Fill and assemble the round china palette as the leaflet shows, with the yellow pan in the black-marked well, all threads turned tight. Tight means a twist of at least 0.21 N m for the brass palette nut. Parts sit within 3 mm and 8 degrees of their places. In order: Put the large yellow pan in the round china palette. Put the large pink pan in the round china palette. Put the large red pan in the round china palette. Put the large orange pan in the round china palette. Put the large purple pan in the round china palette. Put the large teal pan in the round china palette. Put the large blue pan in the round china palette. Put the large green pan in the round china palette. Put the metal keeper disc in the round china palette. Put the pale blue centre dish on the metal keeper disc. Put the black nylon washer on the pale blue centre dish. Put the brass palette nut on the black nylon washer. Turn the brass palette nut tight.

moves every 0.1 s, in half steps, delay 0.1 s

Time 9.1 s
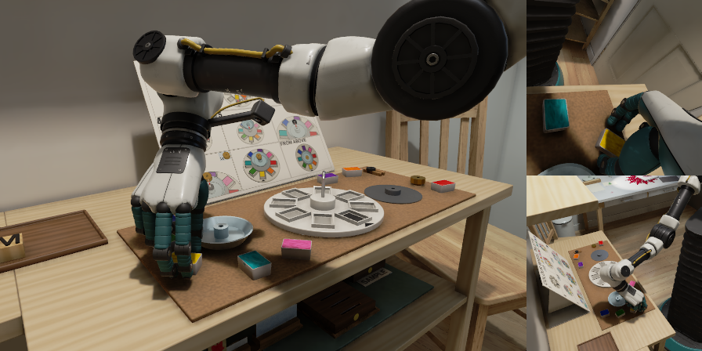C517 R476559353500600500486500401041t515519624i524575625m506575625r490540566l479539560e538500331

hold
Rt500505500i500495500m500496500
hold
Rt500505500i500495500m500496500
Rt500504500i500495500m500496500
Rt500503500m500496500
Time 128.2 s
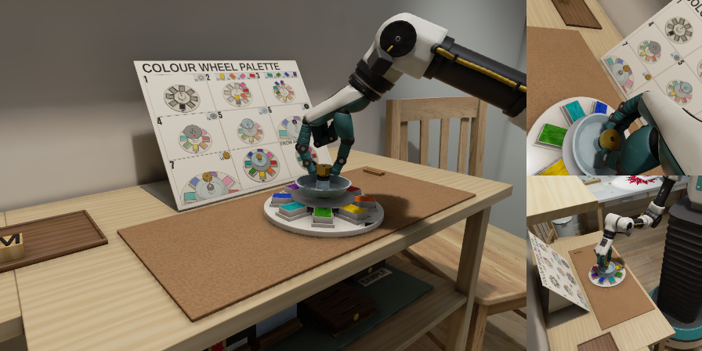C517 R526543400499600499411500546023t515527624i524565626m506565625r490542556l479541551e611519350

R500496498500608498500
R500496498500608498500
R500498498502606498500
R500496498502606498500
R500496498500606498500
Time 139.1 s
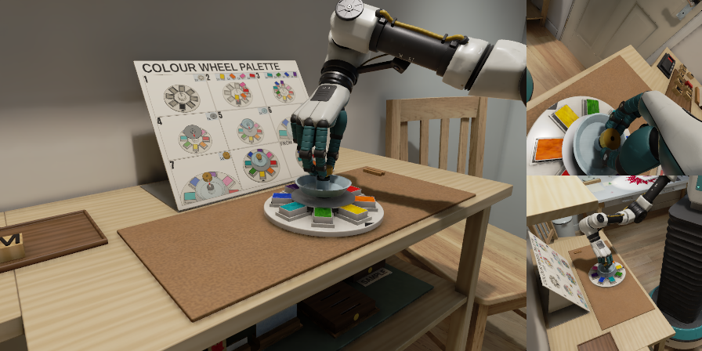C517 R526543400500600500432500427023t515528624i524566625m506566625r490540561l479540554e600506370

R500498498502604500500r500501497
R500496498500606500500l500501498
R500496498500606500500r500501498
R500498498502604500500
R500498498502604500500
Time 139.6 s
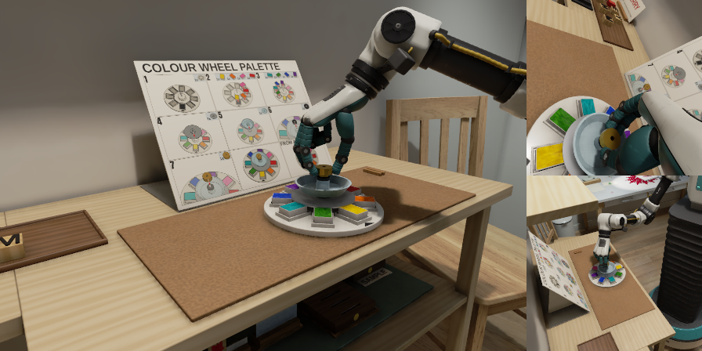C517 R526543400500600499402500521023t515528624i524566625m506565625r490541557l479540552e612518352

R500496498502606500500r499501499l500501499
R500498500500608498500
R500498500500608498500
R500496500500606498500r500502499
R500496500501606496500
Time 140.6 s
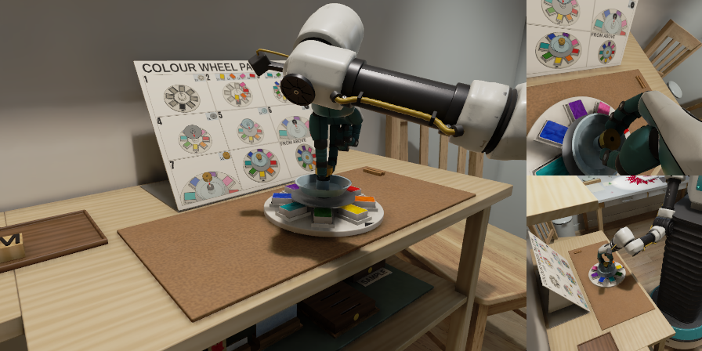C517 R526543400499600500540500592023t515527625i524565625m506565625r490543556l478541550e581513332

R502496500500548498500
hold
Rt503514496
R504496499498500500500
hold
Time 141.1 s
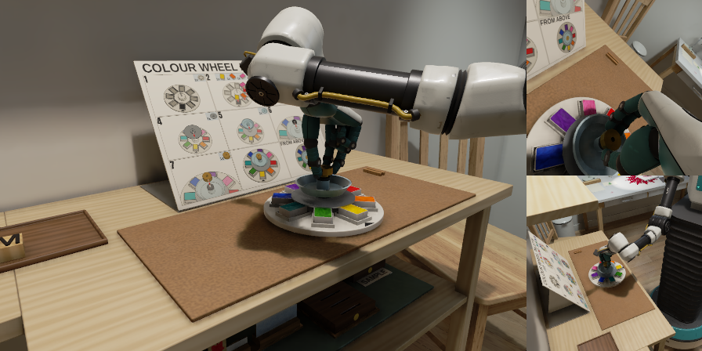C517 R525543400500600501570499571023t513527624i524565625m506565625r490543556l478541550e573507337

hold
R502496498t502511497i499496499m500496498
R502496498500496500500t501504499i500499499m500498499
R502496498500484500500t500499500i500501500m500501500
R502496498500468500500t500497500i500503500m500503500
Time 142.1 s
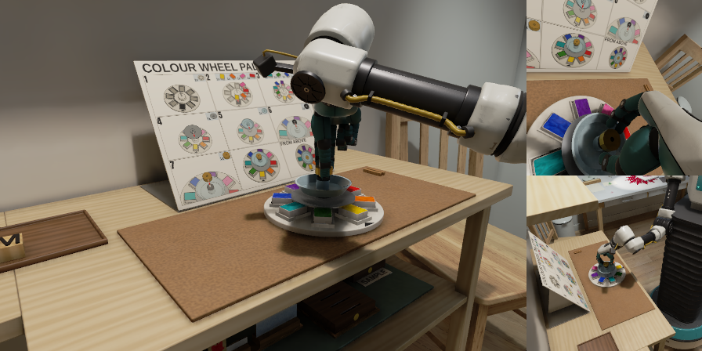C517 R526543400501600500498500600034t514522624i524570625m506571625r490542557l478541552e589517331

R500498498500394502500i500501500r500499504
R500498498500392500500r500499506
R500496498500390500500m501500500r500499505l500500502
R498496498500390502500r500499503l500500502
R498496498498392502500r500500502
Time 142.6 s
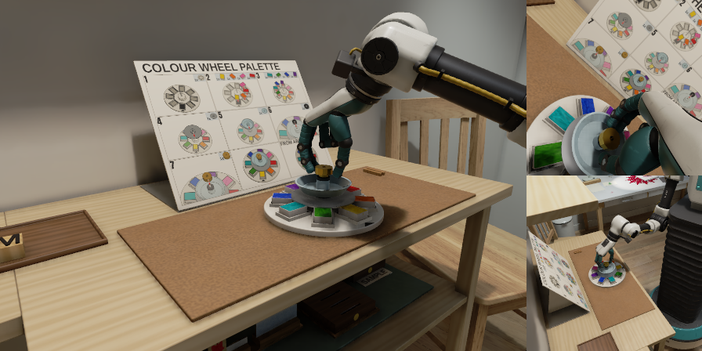C517 R526543400501600501417500556035t515522624i524571625m506571625r490540565l478539558e607520343

R501498496498392500500r500500501l500500502
R501496496498392500500
R500496498498392502500
R500496498496392501500
R500496498496392499500
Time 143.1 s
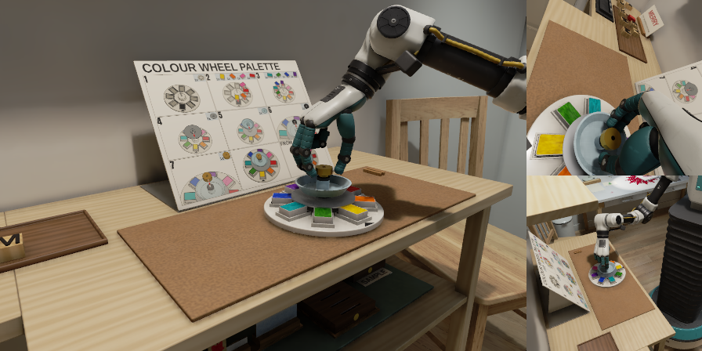C517 R526544400500600501403501474035t515522624i524571625m507571625r490540566l478539559e613514362

R498496498498394500500
R498494498498404500500
R501494496498422500500
R501494496498452500500
hold
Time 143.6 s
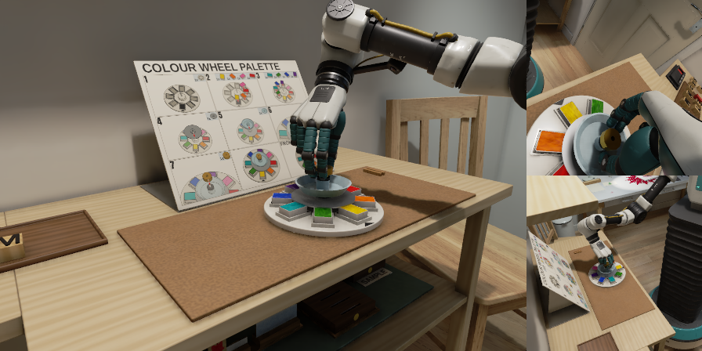C517 R526543400500600500455500411035t515522624i524571625m507571625r490540566l478539559e592502371

hold
hold
Rt500505500i500497500m500495500
hold
Rt500505500i500497500m500495500
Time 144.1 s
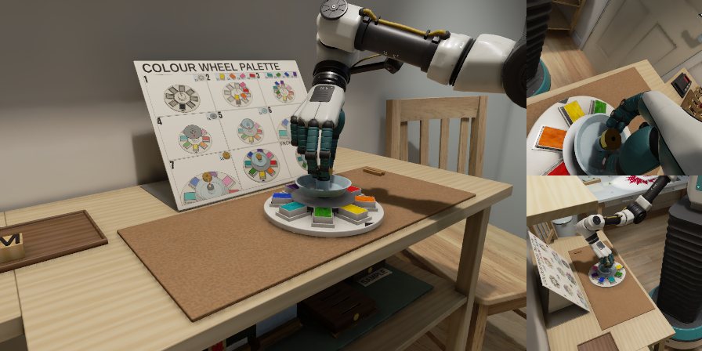C517 R526543400500600500456500410028t515525624i524569625m507568625r490540566l478539559e592502371

Rt500504500i500497501m499500500
Rt500499500i500497501
Rt500499500i500496500
Rt501506499i500499499m500497499
Rt501511498i499497499m500494499r500500497l501500497
R500496498500504500500t501507498i499498499m500496499
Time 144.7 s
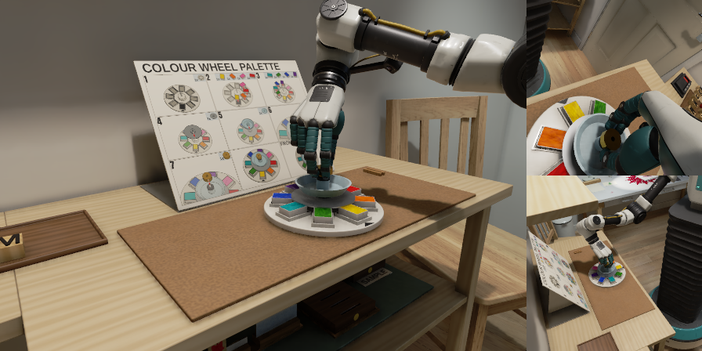C517 R526543400500600500456500410026t515526625i524566626m506567625r490540566l478539559e592502371

R500496498500522500500t500507498i499497499r500500497
R501496496500546500500t500508498i500496499m500496499r500500497l501501498
R503496497500572500500t501509498l501501498
R502496498502594500500i499496499r500500497l500501498
R500496498502604500500t502511498i499495499m500494498r500500497l500500498
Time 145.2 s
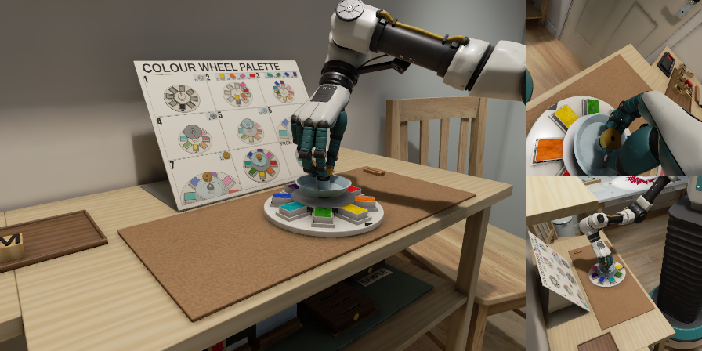C517 R526543400500600500431500427023t514528624i524566625m506566625r490540561l479540555e600506370

R501496496502606500500t502512497i499494498l500500498
R501496496500604502500t502513497i499493498m500493497r500501497l500501498
R498496498500606502500l500501498
R498496498500606500500m500493497
R498496498502606498500r499501499l500501499
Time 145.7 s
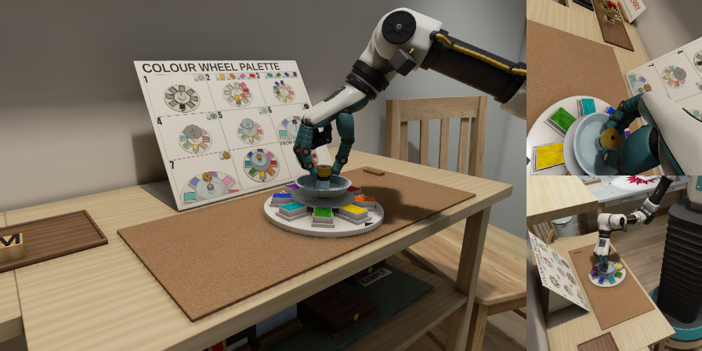C517 R526543400500600499401500511022t514529624i524566625m506566625r490541557l479541552e614516357

R500496498502606498500
R500496498502606498500
R500496500502606498500t502514496r500502499
R500496500500606498500
R500496498500606498500
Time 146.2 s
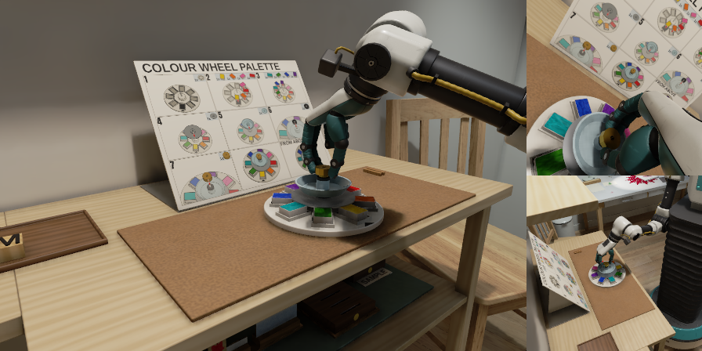C517 R526543400499600499450500587022t515528624i524566625m506565625r490542556l478542551e600520334

R500496498500606498500
R498496500500606498500
R500496500500604498500
R500496500500594498500
R502496498500576498500
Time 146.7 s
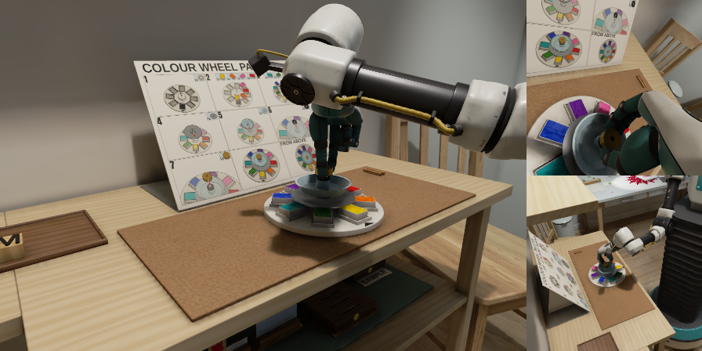C517 R526544400499600500540501592022t514528624i524565625m506565624r490543556l478542551e581513333

R502494498500546498500
hold
hold
hold
Rt502508498i499497499m500497499
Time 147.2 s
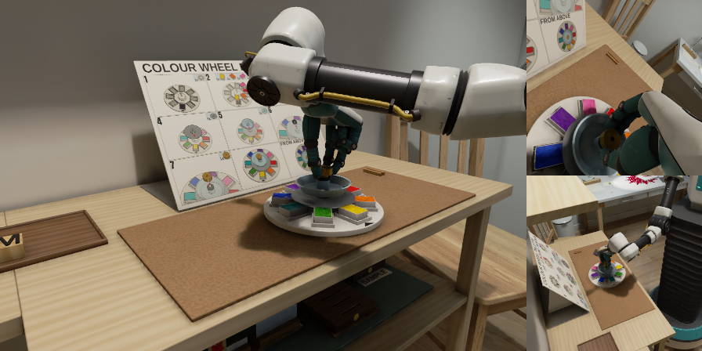C517 R526543400500600501570500571022t514528624i524565625m506565624r490543556l478542551e574508337

R502496500500496500500t499500500i500499500m500500501
R502496500500484500500t500498500i500502500m500502500
R500496498498468500500t500497500i500505500m500504500
R501498496498438500500t500497499m500505499
R501500496500410500500t500498500i500502500m500503500
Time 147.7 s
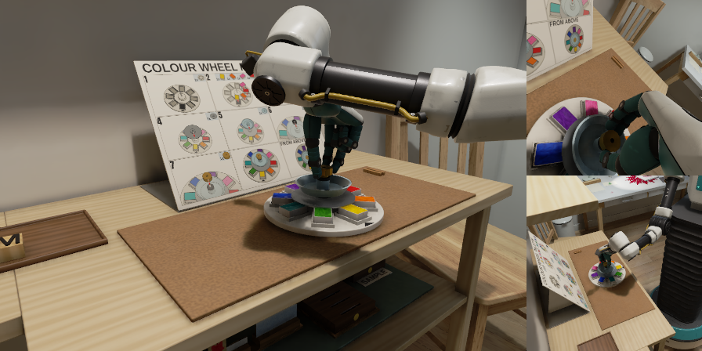C517 R526543400500600500558500582029t514524625i524568625m506568625r490543556l478542551e578511334

R503498497500396500500
R503496497500392500500i500501500m500501500r500498504l501498503
R500496498502392500500t501500500r500499503l500499503
R498498498502392500500m500501501r500498507l501498505
R500498498500392502500r500499504l500499503
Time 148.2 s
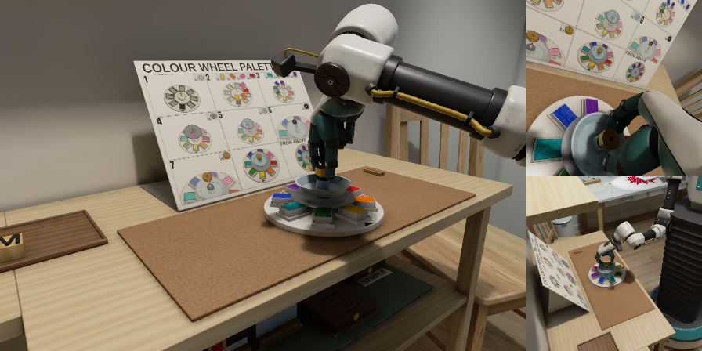C517 R526543400501600500470500595034t514522625i524570625m506570625r490542559l478541554e597520332

R500498498498392502500r500500504
R500496498498390502500r500500502l500500502
R499496496500392500500i500501501r500500502
R499498496498392500500r500500502
R499498496498392502500r500500502l500500502
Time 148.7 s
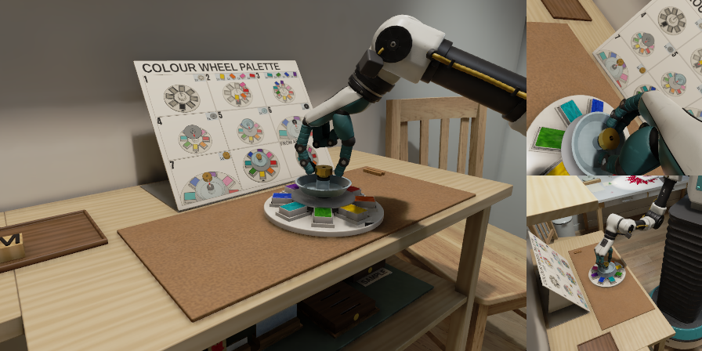C517 R526544400501600501408500539034t515522624i524571625m506571626r490541564l478540558e610519349

R500496498496394501500r500499501
R500496498496392499500r500499501l501500501
R500494498498392500500
R498494498498392502500
R500494498496406499500
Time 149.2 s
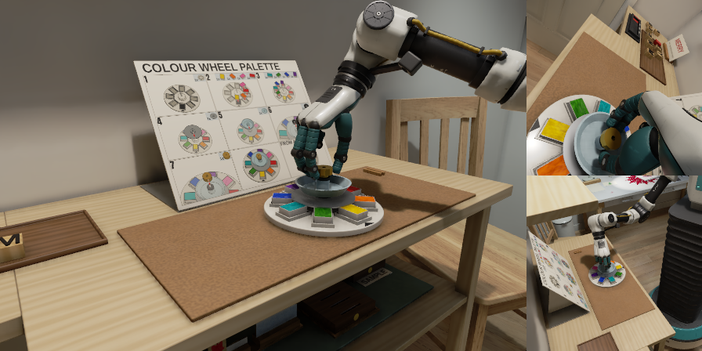C517 R526544400501600502415501447034t515522624i524572626m506571626r490540566l479540559e606509368

R501494496496420499500
R501494496498452500500
R501494496500482500500
R503496497
hold
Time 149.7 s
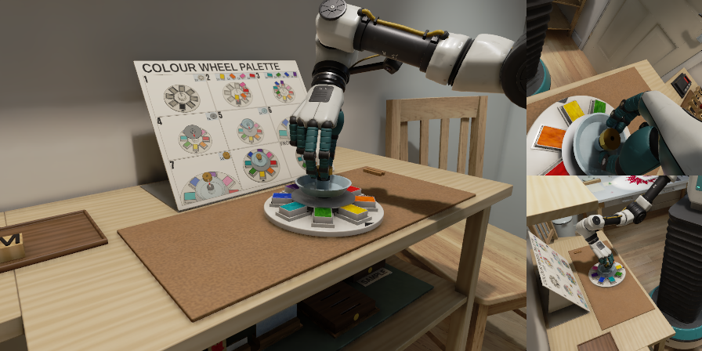C517 R526543400500600500456500410034t515522624i524572626m506571626r490540566l479540559e592502371

Rt500505500i500493500m500494500
hold
Rt500505500i500493500m500494500
Ri499497499m500499499
Rt501506498i499495498m500497498r500500499
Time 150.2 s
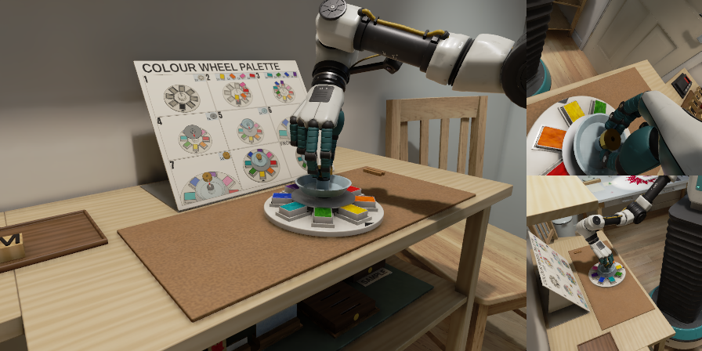C517 R526543400500600500456500410025t515526625i524566626m506566626r490540566l479540559e591502371

Rt501511497i499493498m500495498r500500497l500500497
R500496498500504500500t501515496i499492498m500493498
R500496498500522500500r500500497
R500496498500546500500i498492498r500500497l501500498
R502496498500572500500r500500497l501501498
R502496498502592500500r500500497l501501498
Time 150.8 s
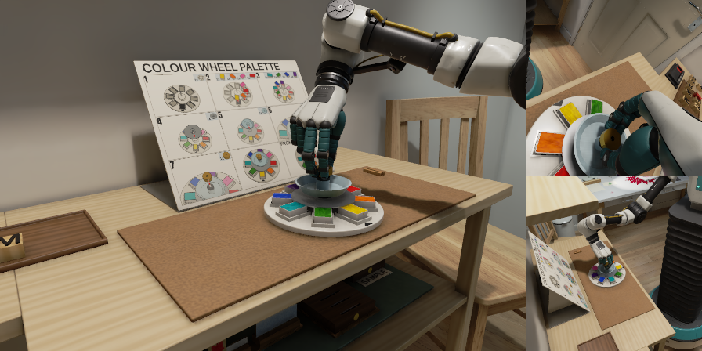C517 R526544400500600500443500418023t515527624i524565626m506565625r490540562l479540556e596504371

R500496498502602500500r500500497l500500498
R500496498500606500500
R500496498500608500500i499491497m500493497r500501498l500500498
R500496498502608500500
R500496498502606500500
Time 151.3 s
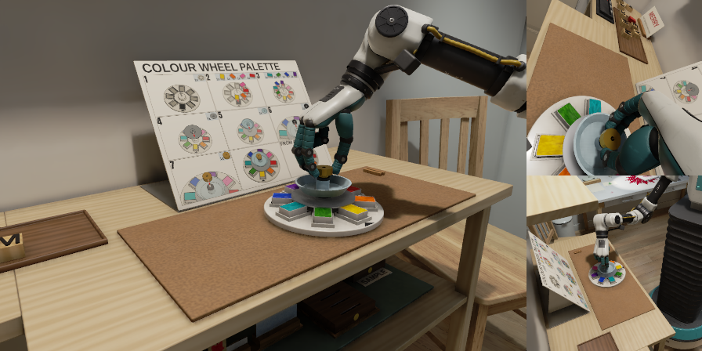C517 R526544400501600499400501492023t515528624i524565626m506565625r490540558l479540553e613514361

R500496498502606500500r499501499l500501499
R500496498502606500500
R500496498502606498500
R500496498500606498500t502514496r500501499l500501499
R500496498500606498500
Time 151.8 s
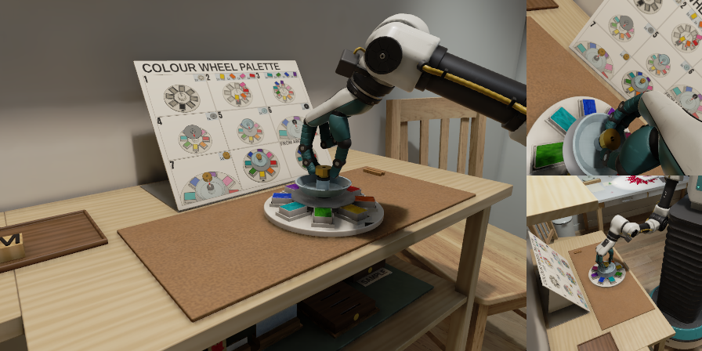C517 R526544400499600500435500576023t515527624i524565625m507565625r490541557l478541552e603521338

R500496498500606498500
R500496498500606498500
R500496498500606498500
R500496498502604498500
R500494498502594498500
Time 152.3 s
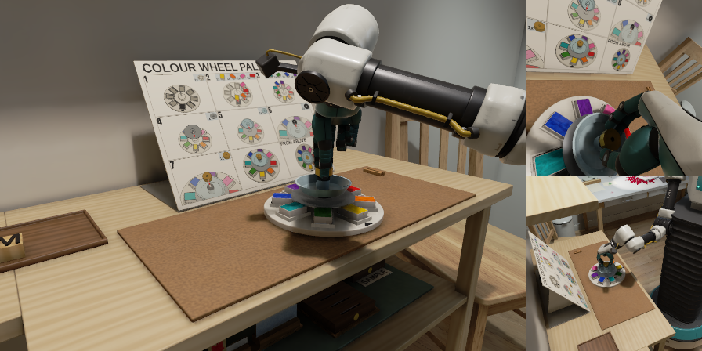C517 R526544400500600499532501595023t515527624i524565625m506565625r490542556l478542551e581513333

R502494498500576500500
R502494498500546500500
hold
hold
R502494498500500500500
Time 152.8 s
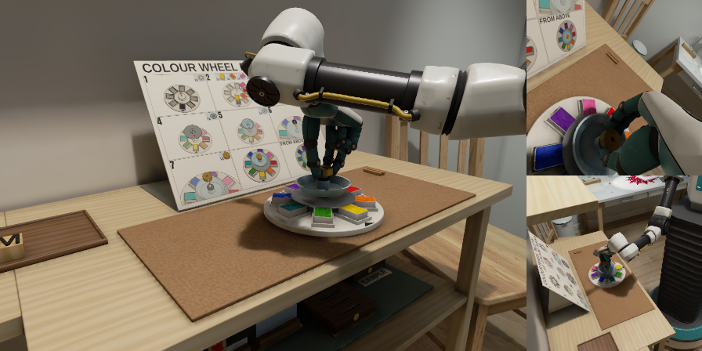C517 R526544400500600500571500571023t514527624i524565625m506565625r490542556l478542551e574507337

Rt502511498i499494499m500496499r500501500
Rt501504500i500498500m500499500
R500496498500496500500t500499500i500501500m500501500r500499500
R500496498500484500500t500497500i500503500m500503500r500499500
R500498498500468500500t500496500i500505500m500505500
R501498496500438500500m500504500
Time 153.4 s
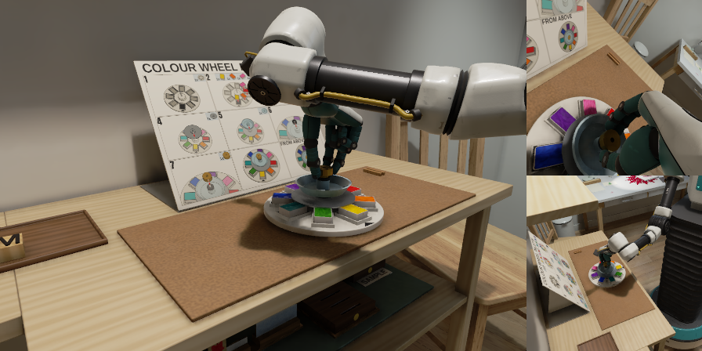C517 R526543400500600500568500574027t515524625i524566626m507566625r490542556l478542551e574508337

R501500496500412500500t500499500i500503500r500500502l500499501
R503498497500398500500m500501500r500500504l500498504
R502496498500394500500m500501500r500499503l501497504
R500496498500392500500i499501500r500499506l501499505
R500498498500394502500
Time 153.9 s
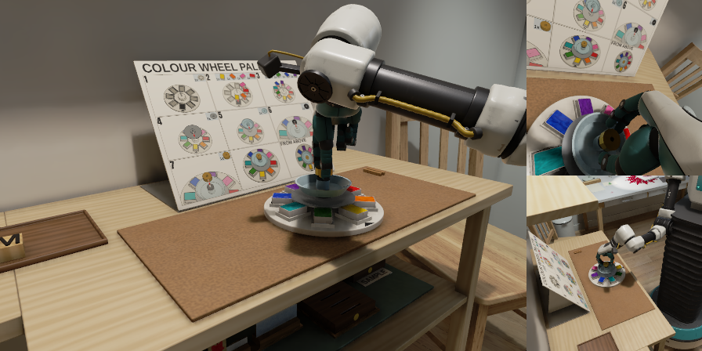C517 R526544400501600500490501600034t515522625i524571626m507571625r490541560l478539555e592518331

R500498498500394502500r500500504l500500503
R500496498500392502500r500500502
R498496498500392502500r500500502l500500502
R500496498500394502500
R501498496498392500500
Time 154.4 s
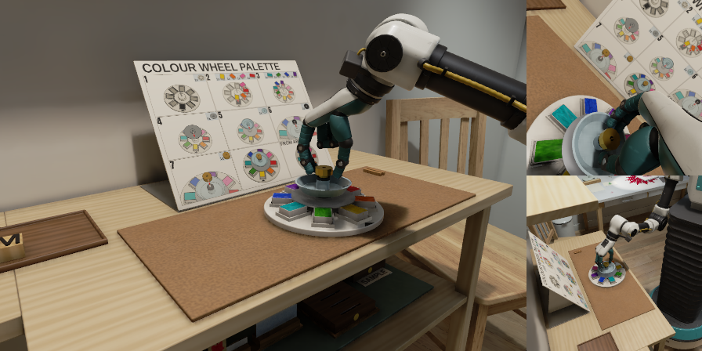C517 R526544400501600501413500550034t515522625i523571626m507571625r490541565l478539559e610519348

R501498496498394500500
R498496498498392502500
R500496498498394502500
R500496500498394500500
R500496498496394499500
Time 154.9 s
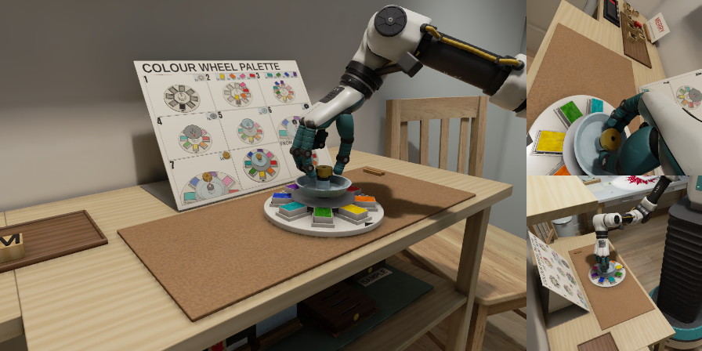C517 R526544400500600502409501459034t515522625i523571626m507571625r490541566l478540559e608510367

R498494498496406499500
R501494496498422500500
R501494496498452500500
hold
hold
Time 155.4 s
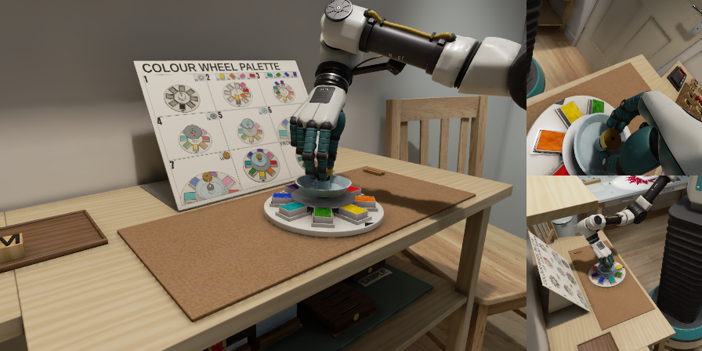C517 R526544400500600500452500412034t515522625i523571626m507571625r490541566l478540559e593503371

hold
Rt500506500i500494500m500495500
hold
Rt500506500i500494500m500495500
Rt501502499i500498499m500499499
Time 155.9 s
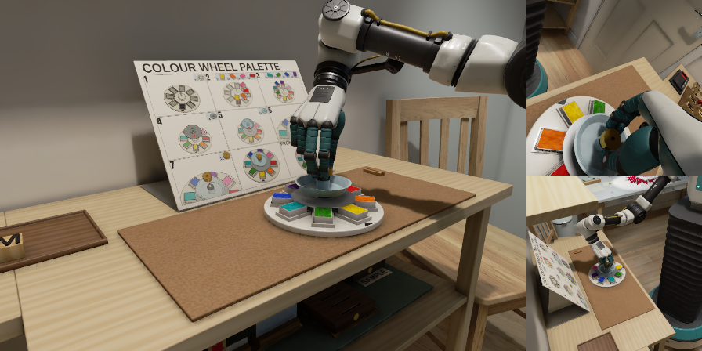C517 R526544400500600500453500412026t515526625i523567626m507567625r490541566l478540559e593502371

Rt501508498i500497499m500497499r500500499l501500499
Rt501513496i499494498m500495498r500500497l501500497
R500496498502504500500t501515496i499493498m499494498
R501496496502522500500i499493498m499494498r500500497l500500497
R501496496500544500500r500500497l500500498
R500496498500568500500l500500498
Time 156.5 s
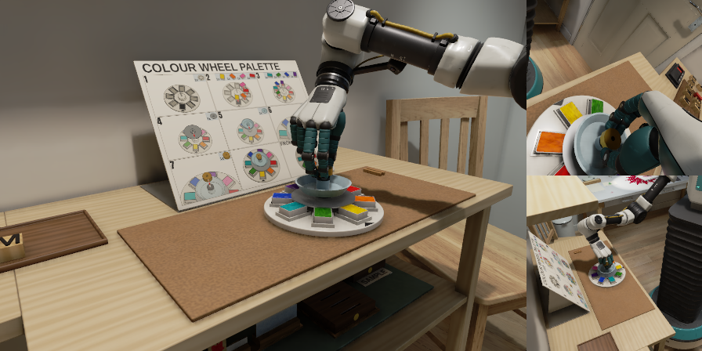C517 R526544400500600500440500420022t514528624i524565625m506566625r490540562l479540555e597505371

R500496498500584500500r500500497l500501498
R500496498502592500500
R500496498502592500500r500501497l500501498
R500496498500592500500
R500496498500592502500
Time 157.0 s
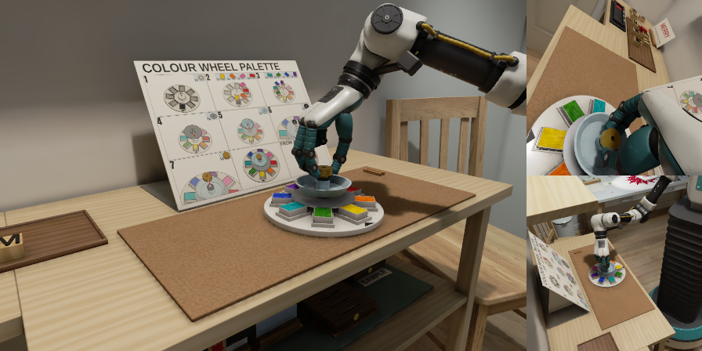C517 R526544400501600500401501486022t514528624i524565625m506566625r490541558l478541552e613514362

R500496498502594500500i499493498r499501498l500501498
R500496498502592500500
R498496498502582500500
R500496498502568498500
R500496500500540498500
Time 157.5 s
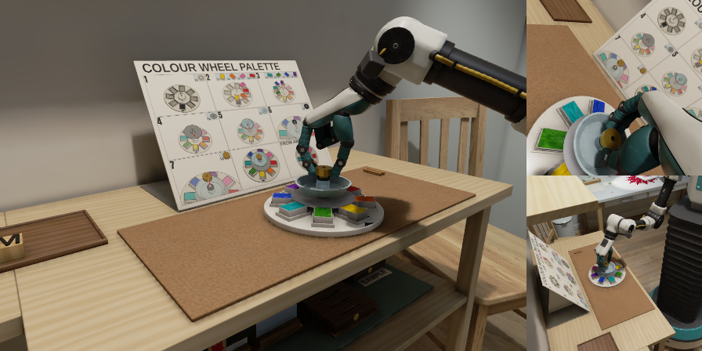C517 R526544400499600500418499557022t514529624i524565625m506566625r490542556l478542551e608520343

R500496500
hold
hold
Rt504521494i498489497m500491497r500501500l500500501
Rt505527491i497486496m500488496
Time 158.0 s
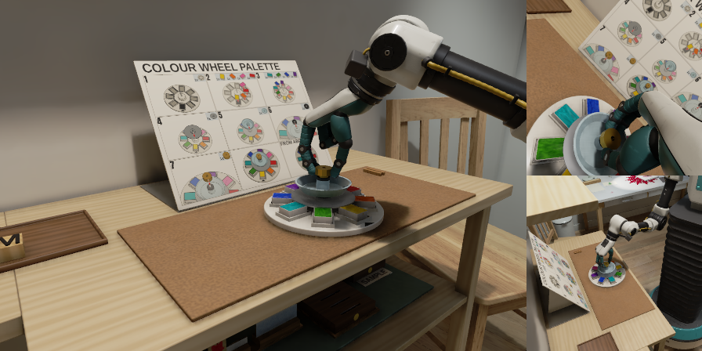C517 R526544400500600500422500562022t514528624i524565625m506565625r490542556l478542551e607521342

R500496498500512500500t505527490m500488495
R500496498500532500500t505528489i497485495m500488495l501500500
R500496498500548498500
R500496498500554498500
R500496500502554498500
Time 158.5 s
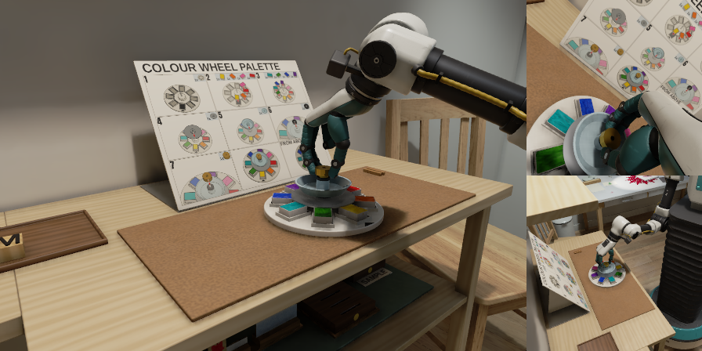C517 R526544400500600500439500579021t515529624i524565625m506565625r490543556l478542551e603521337

R500496500502554500500
R500496500500554500500
R500496500500554500500
R500496500500554498500
R502496500500554498500
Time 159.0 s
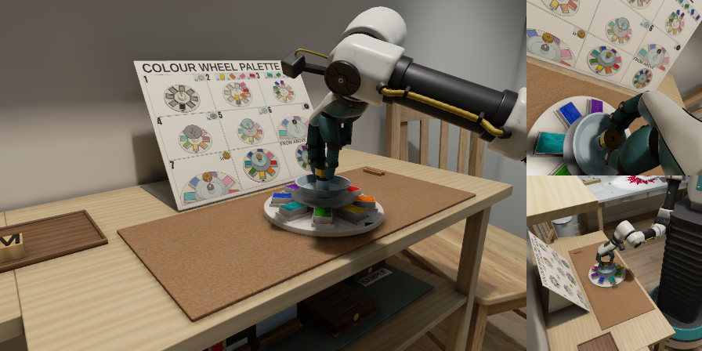C517 R526544400500600500487500599021t513529624i524564625m506565625r490543556l478542551e592518330

R502496500500554498500
R502496498500554500500
R502496498500554500500
R504496499500554500500t510529490
R504496499500552498500
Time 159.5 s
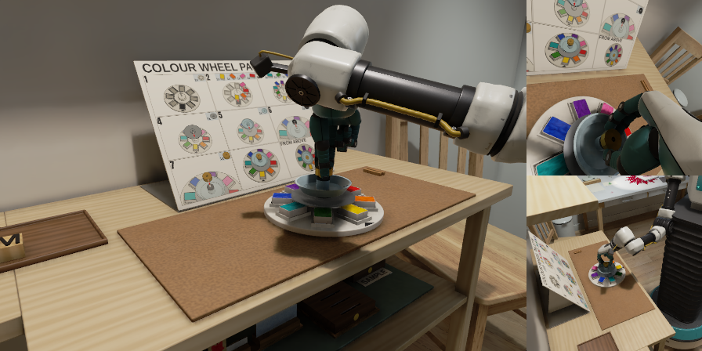C517 R525544400499600500529500596021t510529624i524563625m506565625r490543556l478542551e584515331

R504496499500546498500
R504496499500534498500
Rt512529489m499487495
R505496497
hold
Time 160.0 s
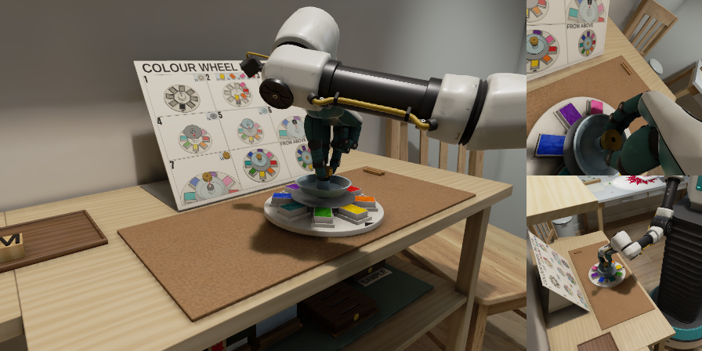C517 R525544400500600501554499584021t510529624i524563625m506565625r490543556l478542551e577510334

Rt514530489
hold
hold
R504496499498508500500
R504496499498518500500
R505496497500524500500t513530488i497486495
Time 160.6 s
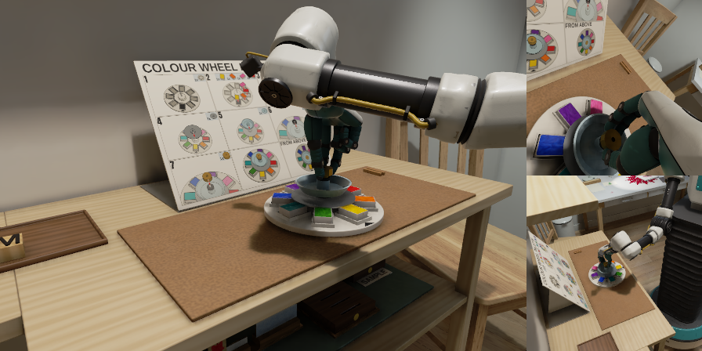C517 R525544400500600500557500582021t512528624i524563625m506565625r490543556l478542551e577510334

R505496497500524500500
R505496497500518500500
hold
Rt514530488
hold
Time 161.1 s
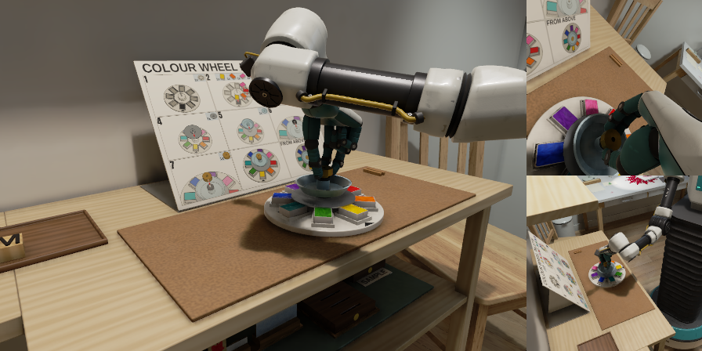C517 R525544400500600501567499574021t512528624i524563625m506565625r490543556l478542551e574508336

hold
Rt508516496i498493498m500493498
Rt499500500i500499500m500499500
Rt500498500i500502500m500502500
R502496498498502500500t500497500i500504500m500504500
Rt502491500i500510500m500511500r500499502l500499501
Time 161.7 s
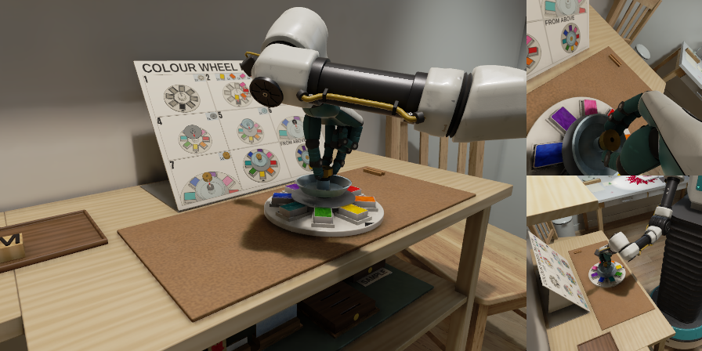C517 R526544400500600501568499574025t511526625i525565625m506566625r490543556l478542551e574508336

Rt503490499i499510500m500508500r500499504l501498505
Rt503494500i499506500l500499503
Rt501499500r500499506l501498503
Rr500499505l501498503
Rt500502500r500499505
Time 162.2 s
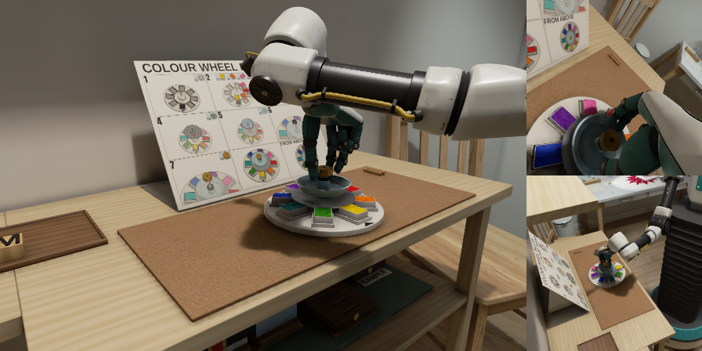C517 R526544400500600500568500573043t515517624i524575625m506575625r490541562l479539556e574508337

R501486496r500500502l500500502
R501468496r500500501
R500456498500490500500r500500501l500500501
R504456501500476500500l500500501
R509460506500460500500l500500501
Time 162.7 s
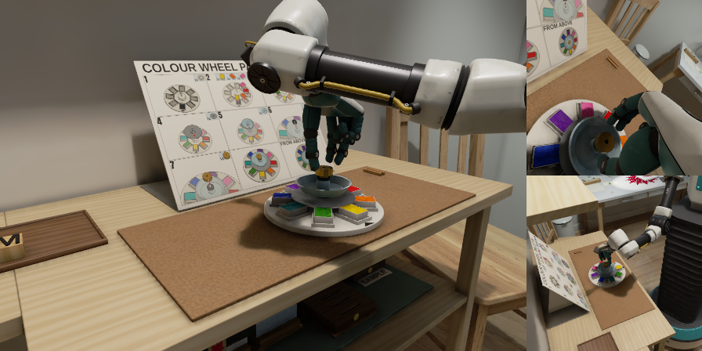C517 R526539400500600500566500575042t515518624i524575625m506575625r490540566l479539558e574507337

R517458514500448500500
R526460522500440500500
R533464529500438500500
R536470534502436500500
R539474537502436500500
